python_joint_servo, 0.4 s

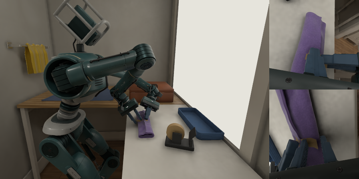R joints 107 -2 -126 130 -126 76 52, 333 -12 34, 56 0 -83, -83 -1 -56, 28. L joints 67 38 -87 100 -59 50 -37, 385 -9 49, -27 -78 -57, -90 -1 43, 0. Torso joints 343. Base. Camera 315 -799 415, 0 97 -24, 100 0 0
right.servo_j([1.872, -0.035, -2.200, 2.264, -2.205, 1.328, 0.899])
right.gripper.move(0.028)
left.servo_j([1.163, 0.667, -1.516, 1.737, -1.035, 0.880, -0.650])
left.gripper.move(0.000)
torso.move(0.343)
base.move(0.000, 0.000, 0.000)

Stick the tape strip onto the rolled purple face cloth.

right.servo_j([1.898, 0.091, -2.135, 2.202, -1.930, 1.128, 0.618])
right.gripper.move(0.036)
left.servo_j([1.164, 0.667, -1.516, 1.738, -1.035, 0.880, -0.649])
